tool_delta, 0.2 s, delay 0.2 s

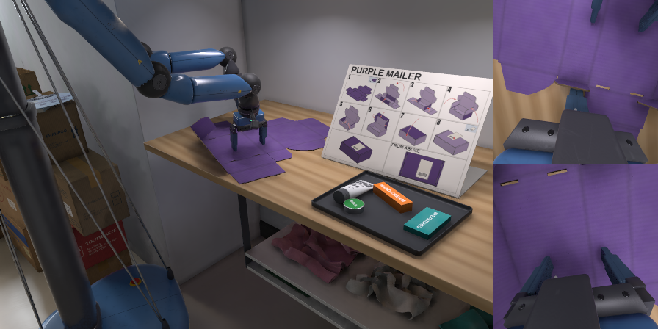R -43 542 1321, -10 97 24, 93 0 38, 94. L -54 498 1501, 21 94 -26, -92 9 -39, 0. Base. Camera 559, -4 43 90, 100 9 0

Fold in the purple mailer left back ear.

R496499513500500500500 L538501547501490501505 B500500500
